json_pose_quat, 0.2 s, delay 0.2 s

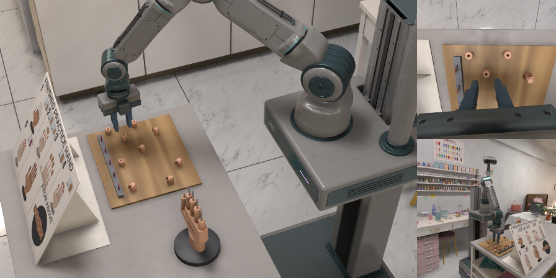R 534 -299 76, 1 0 -100, -100 -9 -1, 29. Base. Camera 796 1143 1470, -24 -66 -71, -93 35 -1
{"arm": {"position": [0.534, -0.299, 0.076], "rotation": [0.004, -0.737, 0.676, -0.001], "gripper": 0.029}, "base": [0.000, 0.000, 0.000]}

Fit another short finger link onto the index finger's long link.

{"arm": {"position": [0.535, -0.306, 0.073], "rotation": [0.003, -0.737, 0.676, -0.003]}}
